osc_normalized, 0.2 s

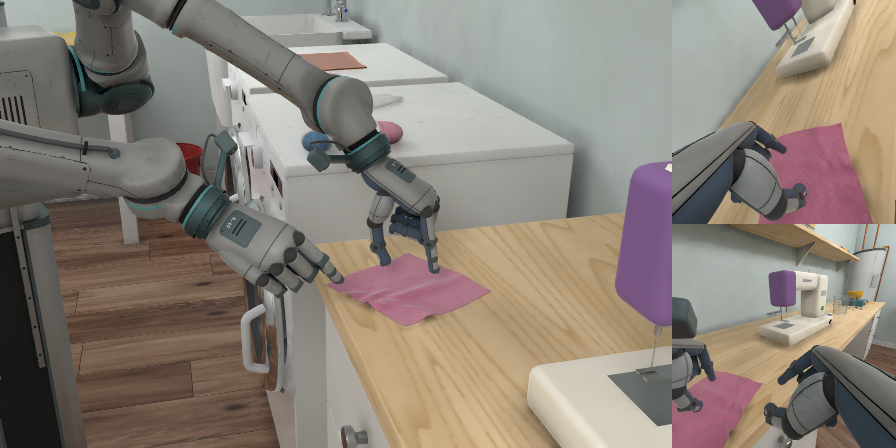R 569 272 871, 1 67 -74, 99 11 11, 8, tips 21 29 122, 21 75 124, 6 28 81, -8 26 73, -17 29 64. L 542 426 842, -3 0 -100, -81 -59 2, 21, tips 22 -23 122, 21 -90 123, 5 -28 81, -8 -26 73, -17 -29 64. Camera 1257 -141 1269, -78 50 -38, 54 84 -1

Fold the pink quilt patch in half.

[0.000, 0.000, 0.000, 0.000, 0.000, 0.000, 0.84, 0.000, 0.000, 0.000, 0.000, 0.000, 0.000, 0.000, 0.000, 0.000, 0.000, 0.000, 0.000, 0.000, 0.000, 0.000, -0.012, -0.007, -0.069, 0.000, 0.000, 0.000, 0.55, 0.000, 0.000, 0.000, 0.000, 0.000, 0.000, 0.000, 0.000, 0.000, 0.000, 0.000, 0.000, 0.000, 0.000, 0.000]
